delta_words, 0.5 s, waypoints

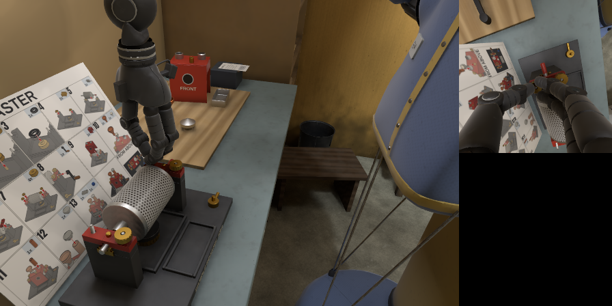R -148 342 528, 0 100 1, 79 1 -61, 1, tips 0 -13 174, 15 7 177, -15 14 177. Camera 1293, 1 55 84, 100 -3 0

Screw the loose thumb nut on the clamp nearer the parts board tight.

R right 1 down 3 near 3 tipnear 1 cw 56 close 1t500507497i500494498m500492497
